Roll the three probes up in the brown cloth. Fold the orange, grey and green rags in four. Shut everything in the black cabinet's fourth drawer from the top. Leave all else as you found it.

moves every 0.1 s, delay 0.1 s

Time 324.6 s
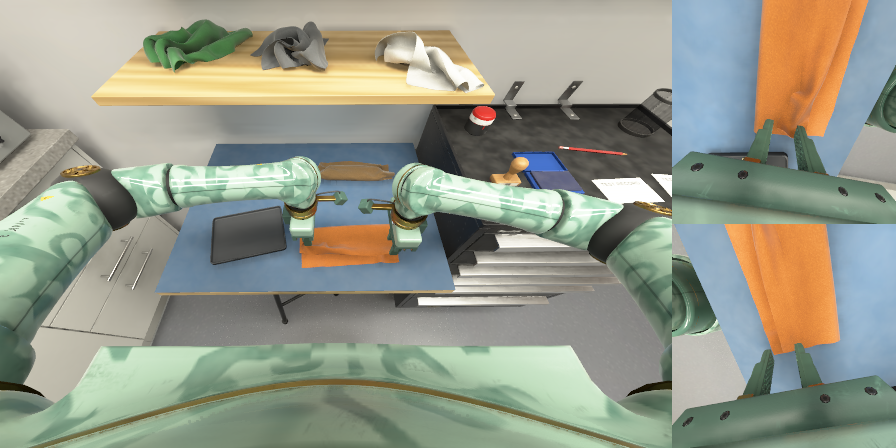C558 R537626312500600500500500600030e604567286 L482630321500600500500500400030e414562299 E500558

L500511500
L501510500
L501507500
hold
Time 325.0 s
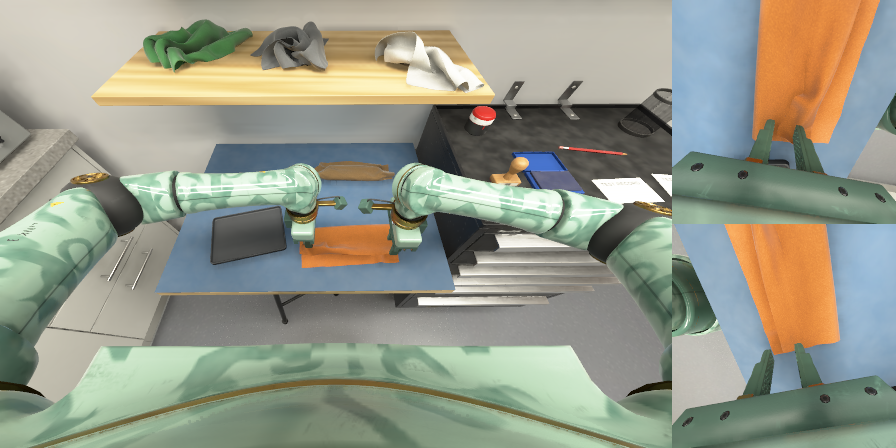C558 R537626312500600500500500600030e604567286 L482635321500600500500500400027e415565298 E500558

L500501499
hold
hold
L500499500500500500496
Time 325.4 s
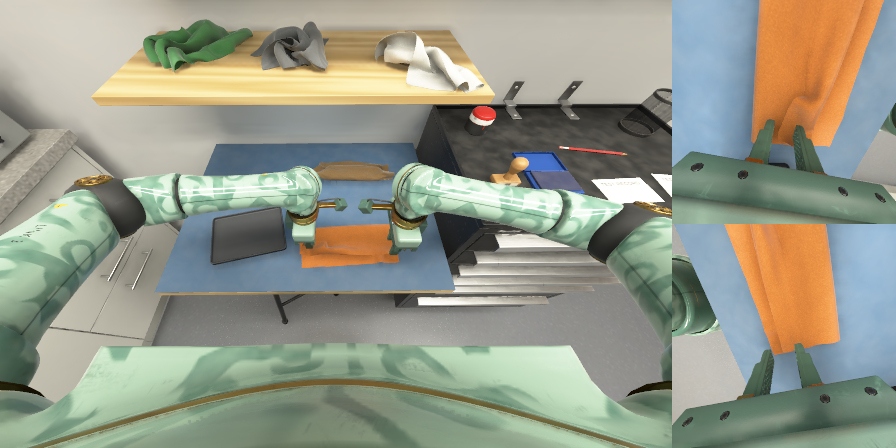C558 R537626312500600500500500600030e604567286 L482636321500600500500500400027e415566298 E500558

hold
L500499499500500500495
hold
hold
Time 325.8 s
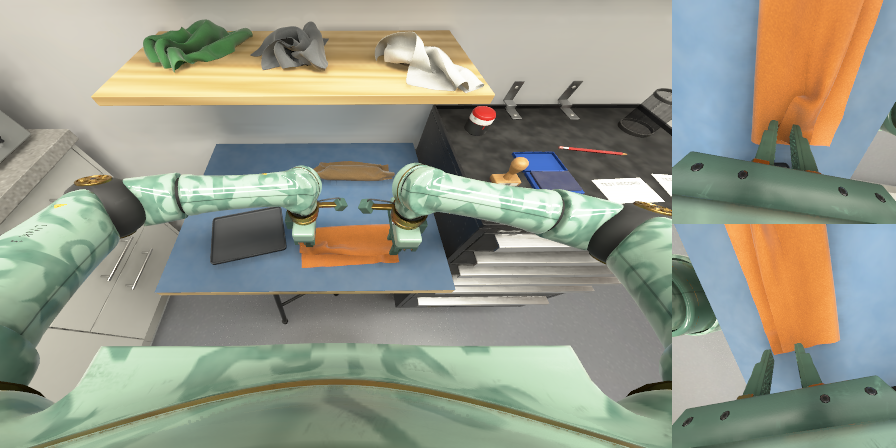C558 R537626312500600500500500600030e604567286 L482636321500600500500500400018e415566298 E500558

hold
L500500499500500500495
hold
hold
hold
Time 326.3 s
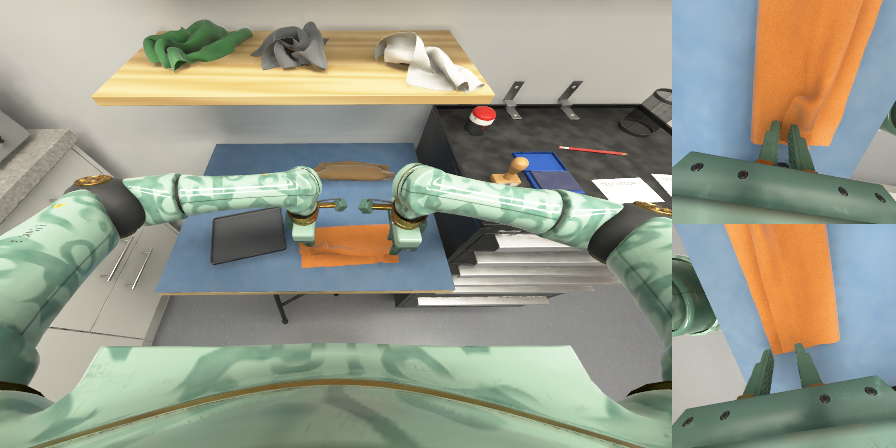C558 R537626312500600500500500600030e604567286 L482636321500600500500500400013e415566298 E500558

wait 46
L500500499500500499493
L500500499500500499493
hold
hold
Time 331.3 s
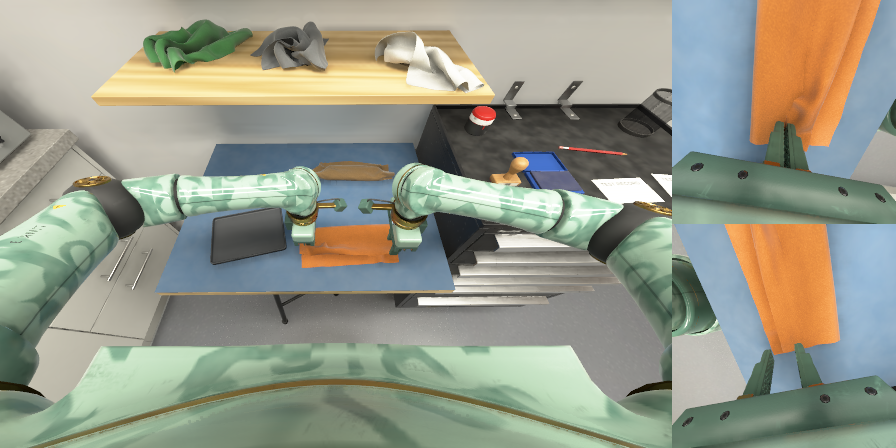C558 R537626312500600500500500600030e604567286 L482636320501600500500500400003e415566298 E500558

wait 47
L499499499
hold
L500500499500499501495
hold
L500500500500500500500
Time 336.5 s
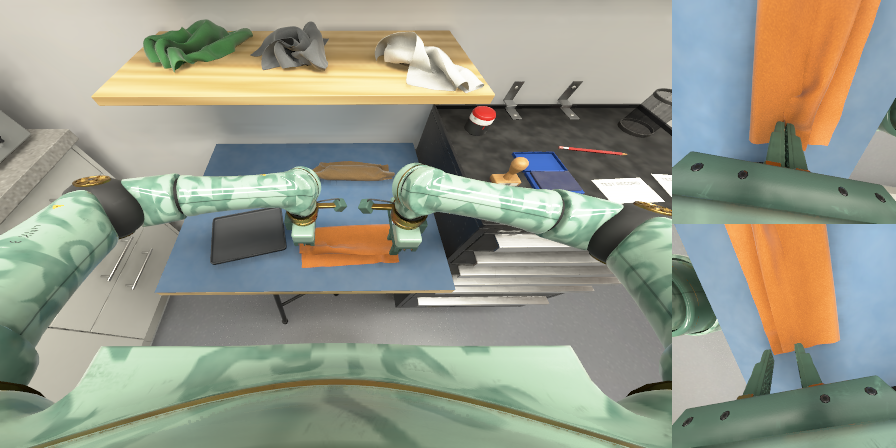C558 R537626312500600500500500600030e604567286 L482636320500600500501500400002e415566298 E500558

hold
hold
hold
L500498499501500500500
L499495499
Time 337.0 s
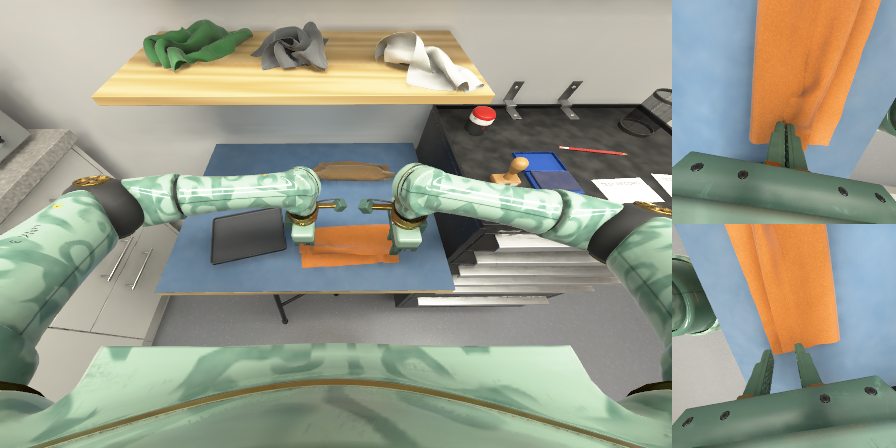C558 R537626312500600500500500600030e604567286 L482636320500600500500500400002e415566298 E500558

L499492498502500500500
L499490497502500500500
L499489496502500500500
L499489496502500500500
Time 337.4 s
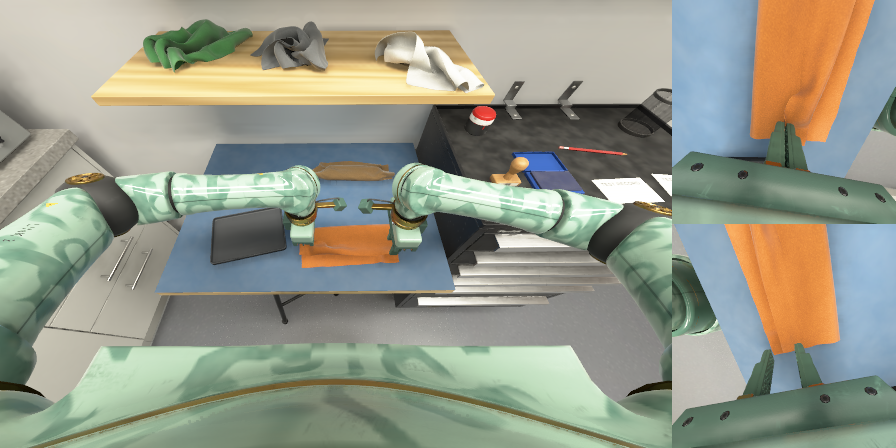C558 R537626312500600500500500600030e604567286 L481633320500600503500503400002e413564298 E500558

L499490496502500500500
L499490496502500501500
L499490495503500501500
L499490495503500500500
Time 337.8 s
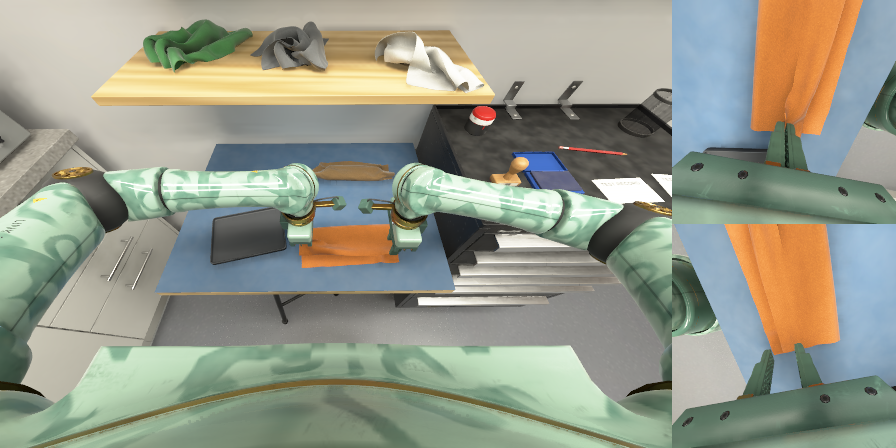C558 R537626312500600500500500600030e604567286 L481628318500600506500506400002e412562298 E500558

L498490495504500500500
L498489495505500500500
L499489495506500500500
L499489494506500500500
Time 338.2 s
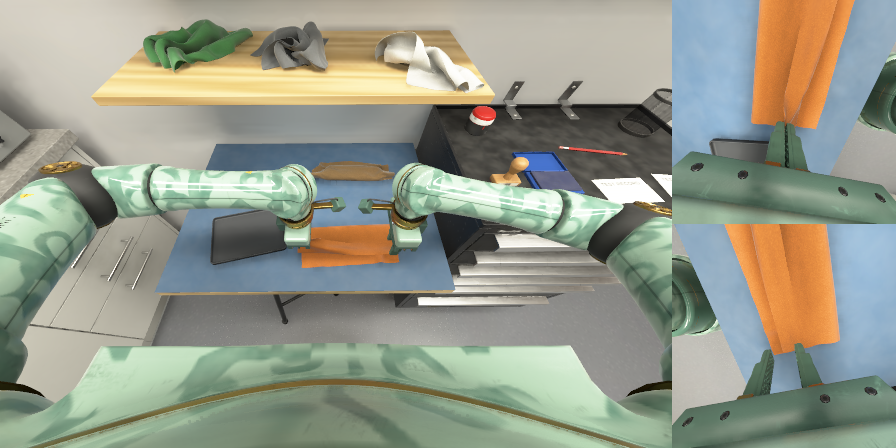C558 R537626312500600500500500600030e604567286 L480624316500599512500512401002e410559299 E500558

L499491494506500500500
L499492493506500500500
L499494493506500500500
L499496493507500500500
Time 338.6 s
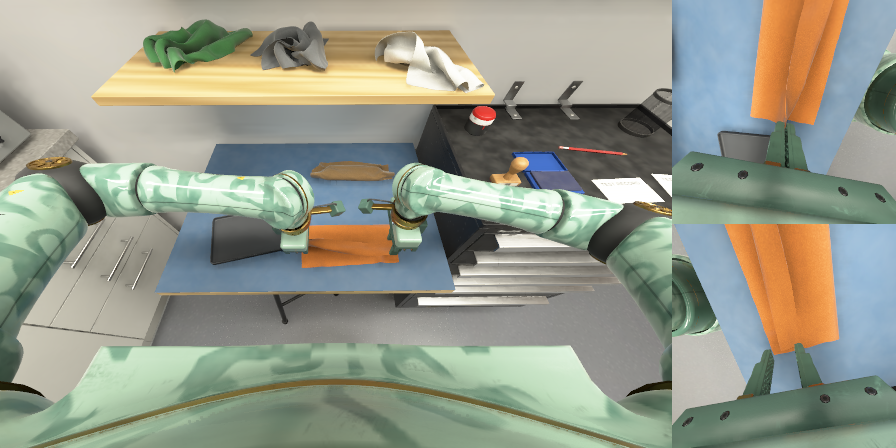C558 R537626312500600500500500600030e604567286 L480620313500598521500521402002e408558299 E500558

L499497492508500500500
L499497491509500500500
L499497493508500500500
L499499494506500500500
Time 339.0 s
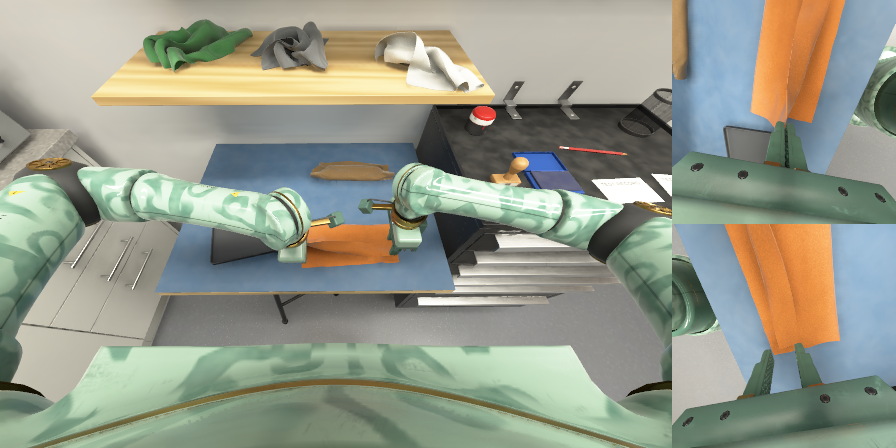C558 R537626312500600500500500600030e604567286 L479619310500595532500532405002e408558298 E500558

hold
hold
hold
hold
R500501502
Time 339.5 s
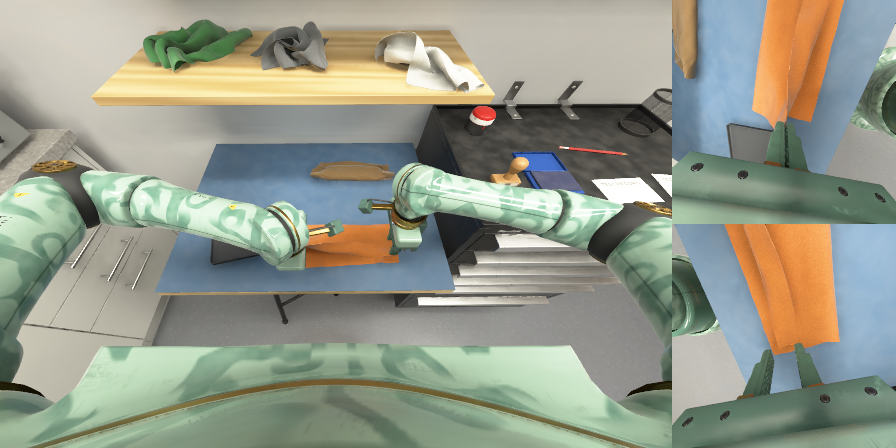C558 R537626312500600500500500600030e604567286 L479619309500593537500537407002e408559298 E500558

R500502504499500500500
R499504506498500500500
R499506507498500500497
R499507507498500500500
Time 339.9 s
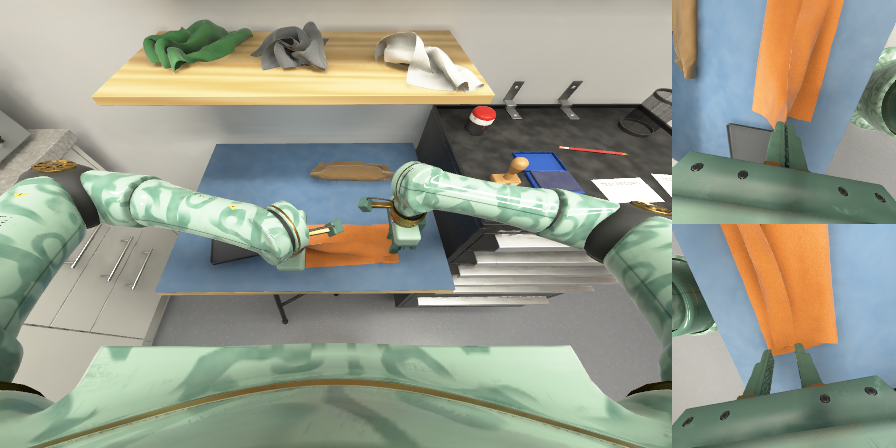C558 R537627313500600498500502600030e603567287 L479619309500593537500537407002e408559298 E500558

R499507506498500500500
R500507504498500500500
R500508503498499500500
R500509501498499500500
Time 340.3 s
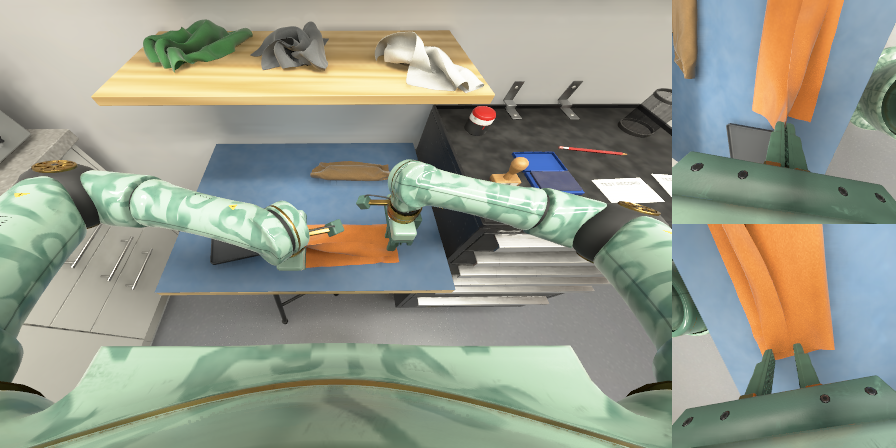C558 R536630316500600495500505600027e601569287 L479619309500593537500537407002e408559298 E500558

R500508500
R500507500 L500499499501500500500
R500505500
hold
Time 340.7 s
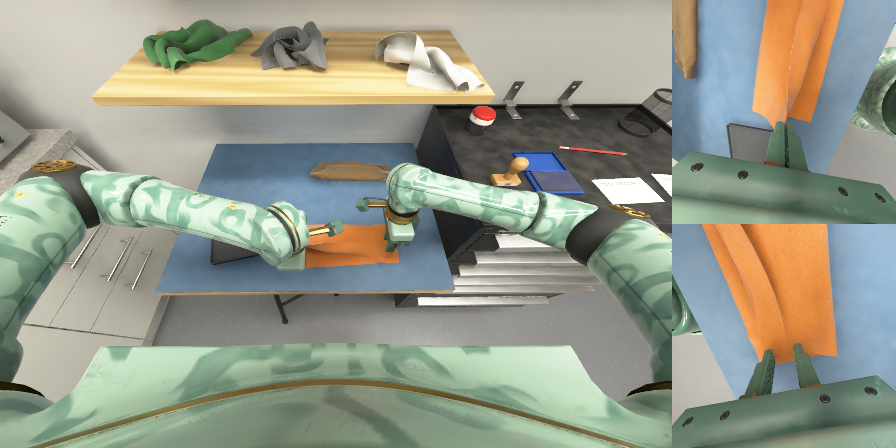C558 R536634317500600493499507600027e600571287 L479619309500593538500538407002e408559298 E500558

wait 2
R500500500
hold
R500501499
R500501499
R500501500
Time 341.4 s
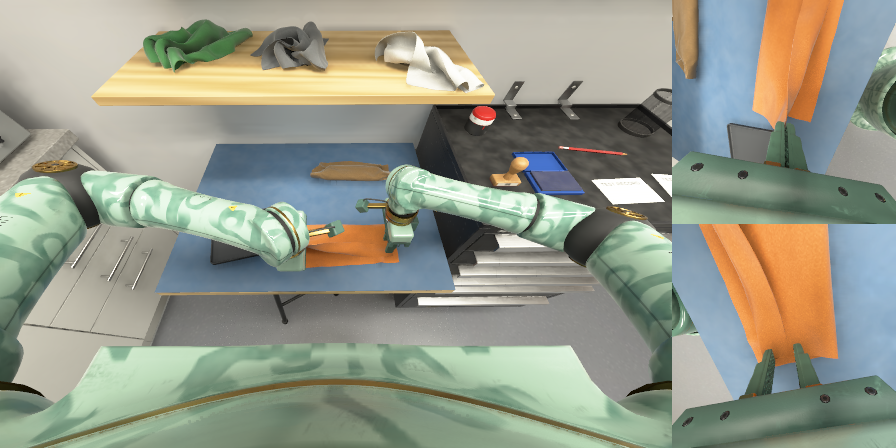C558 R536635317500600493499507600027e600571287 L479618309500593538500538407002e408559298 E500558

R500501500
R500501500500501500500 L500500500
R500502500
hold
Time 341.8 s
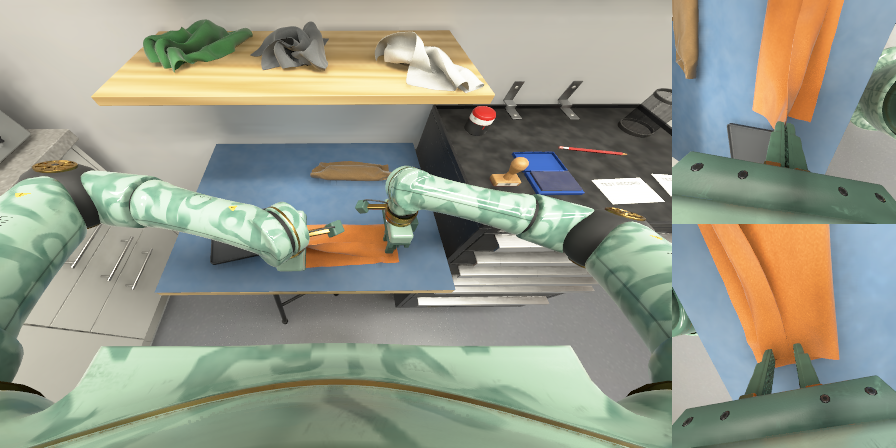C558 R536636317500600493500507600027e599571287 L479619309500593538500538407002e408559298 E500558

R500501500
R500501500
hold
R499501499
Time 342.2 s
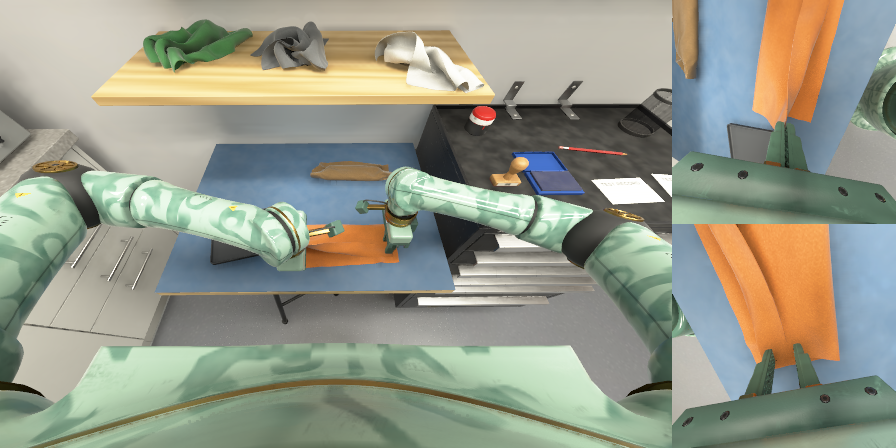C558 R536636317500600493500507600027e599572287 L479619309500593538500538407002e408559298 E500558

R499502499
R500502500500500500497
R500501500500500500509
R500500499
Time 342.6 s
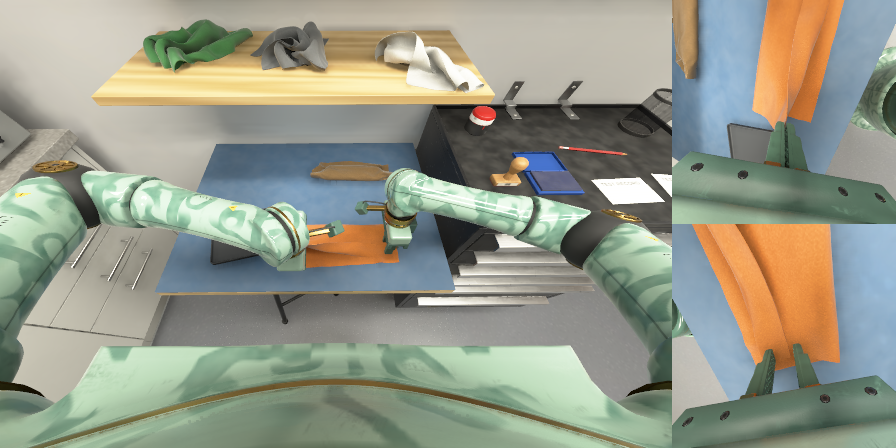C558 R536637317500600493500507600024e599572287 L479619309500593538500538407002e408559298 E500558

hold
hold
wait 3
R500499499499500500496
R500499498499500500490
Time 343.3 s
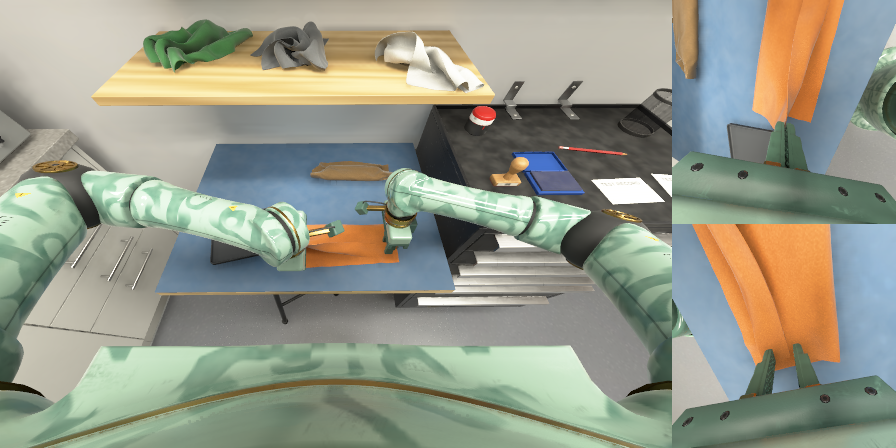C558 R536637317500600493500507600026e599572286 L479619309500593538500538407002e408559298 E500558

R500500497
R500500496500500500496
R500499496
R500499497500500500494
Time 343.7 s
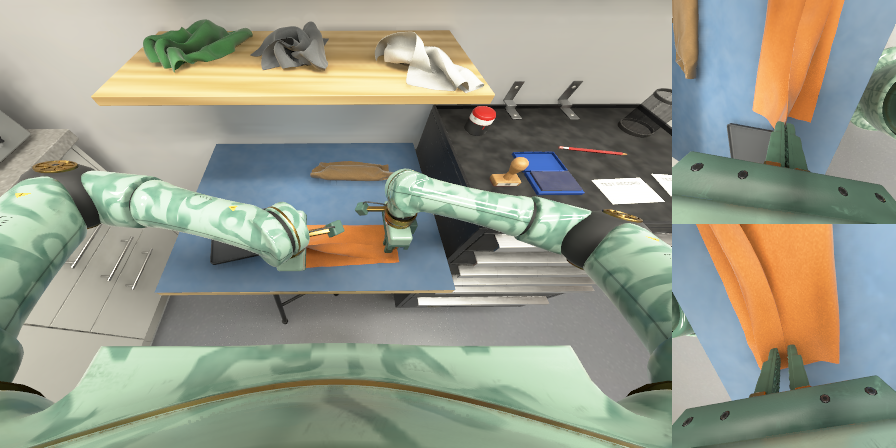C558 R536637316500600492500508600012e599572286 L479619309500593538500538407002e408559298 E500558

R500500497500500500494
R500501496
R500501496
R500500497
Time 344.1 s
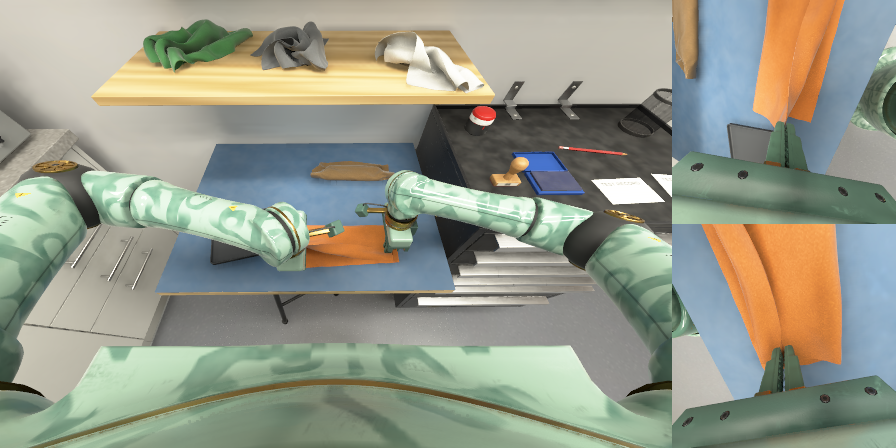C558 R536637314500600493500507600005e600572286 L479619309500593538500538407002e408559298 E500558

hold
hold
hold
R500499499501500500500
R500498499
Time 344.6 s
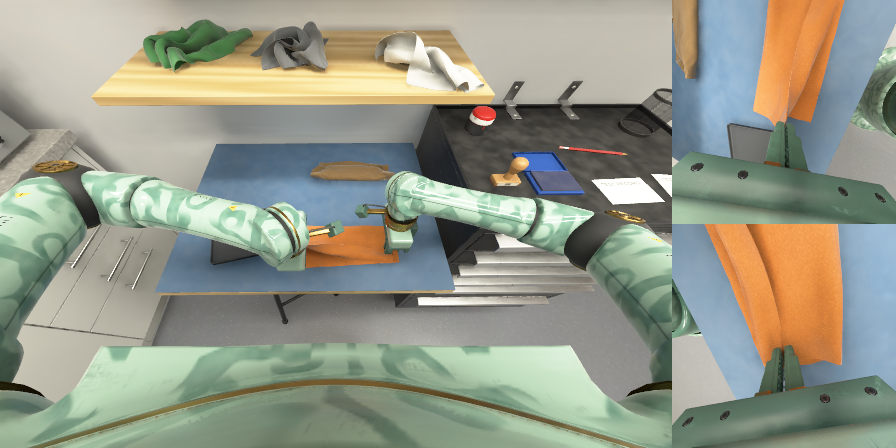C558 R536637314500600493500507600005e600572286 L479619309500593538500538407002e408559298 E500558

R501496499502500500500
R500494499502500500500
R500494500502500500495
R500494500502500500500
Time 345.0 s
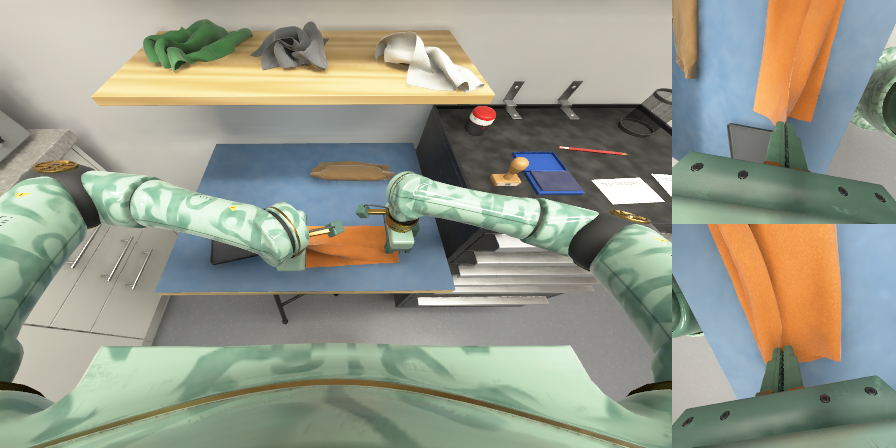C558 R536635314500600495500505600003e601571286 L479619309500593538500538407002e408559298 E500558

R500493500503500500500
R500493499503500500500
R501493499503500500500
R501494499503500500500
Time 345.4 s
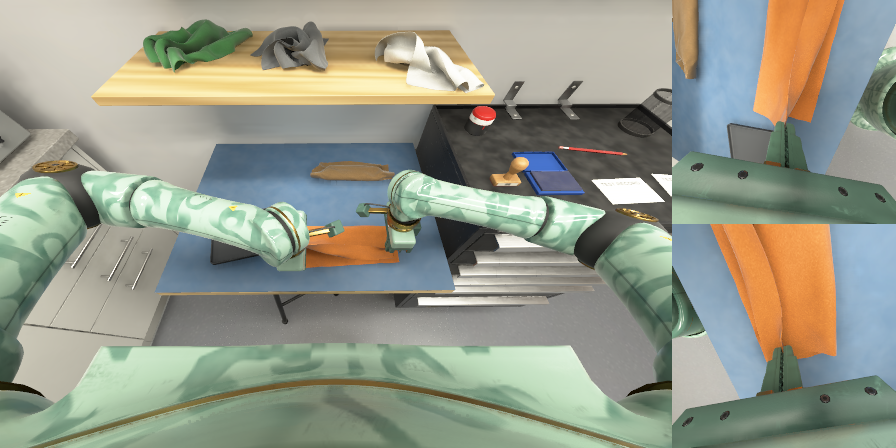C558 R536633314500600499500501600002e602570286 L479619309500593538500538407002e408559298 E500558

R500494500503500500500
R500494499503500499500
R501493499503500499500
R501493499503500500500
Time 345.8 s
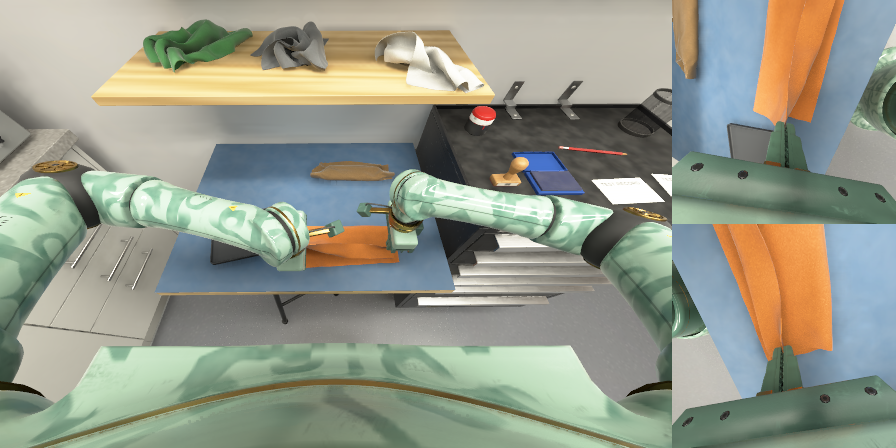C558 R537630313500600503500497600002e603569285 L479619309500593538500538407002e408559298 E500558

R500495499
R500496499502500500500
hold
hold
